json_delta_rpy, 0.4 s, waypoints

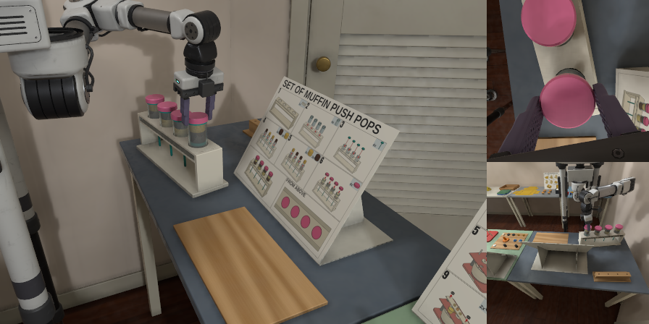R 548 57 192, -2 19 -98, 99 11 0, 56. Base. Camera 187 -840 550, 43 78 -45, 88 -48 0

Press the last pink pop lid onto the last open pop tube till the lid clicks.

{"arm": {"position": {"x": 0.0, "y": 0.0, "z": -16.9}, "rotation": {"roll": -0.2, "pitch": -0.1, "yaw": -0.8}, "grip": 0.42}, "base": {"forward": -0.1, "left": -0.1, "turn_left": 0.0}}
